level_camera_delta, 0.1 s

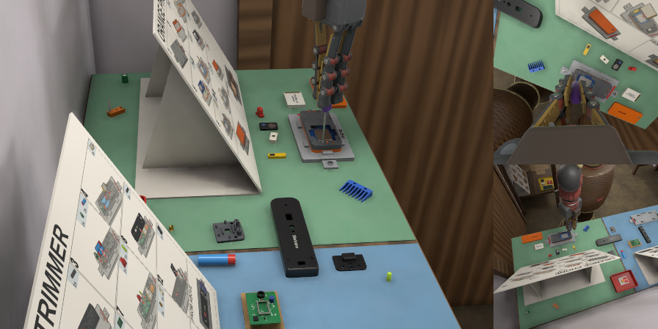R 135 496 1011, 0 100 -1, -56 0 83, 14. Base. Camera 1418, 1 53 85, 100 -2 0

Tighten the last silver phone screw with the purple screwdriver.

R498501501500546498491 B500500500
